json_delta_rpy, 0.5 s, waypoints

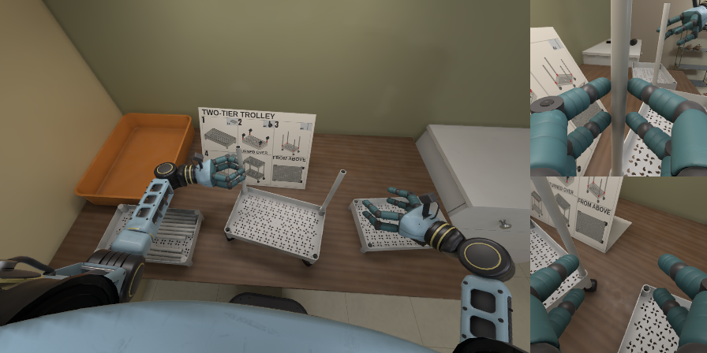R 418 -260 244, 71 49 -50, 57 -82 1, 70, tips 19 -43 131, 19 43 131, -19 43 131, -19 -43 131. L 492 141 211, 25 -97 -1, -97 -25 1, 13, tips 19 15 131, 19 -14 131, -19 -15 131, -19 15 131. Base. Head 8 56. Camera 122 10 749, 55 8 -83, 14 -99 0

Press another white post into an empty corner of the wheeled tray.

{"right": {"position": {"x": -0.9, "y": 0.1, "z": 0.6}, "grip": 0.62, "thumb": {"thumb_x": 0.0, "thumb_y": -0.2, "thumb_z": 0.0}, "index": {"index_x": 0.0, "index_y": 0.1, "index_z": -0.4}, "middle": {"middle_x": 0.0, "middle_y": 0.0, "middle_z": -0.2}, "ring": {"ring_x": 0.0, "ring_y": -0.4, "ring_z": 0.0}}, "left": {"position": {"x": -0.4, "y": 0.0, "z": -0.4}, "rotation": {"roll": 0.1, "pitch": 0.0, "yaw": 0.0}, "grip": 0.25, "thumb": {"thumb_x": 0.0, "thumb_y": 8.0, "thumb_z": 0.0}, "index": {"index_x": 0.0, "index_y": -7.5, "index_z": 0.1}, "middle": {"middle_x": 0.0, "middle_y": -6.9, "middle_z": 0.0}, "ring": {"ring_x": 0.0, "ring_y": 6.7, "ring_z": 0.0}}}
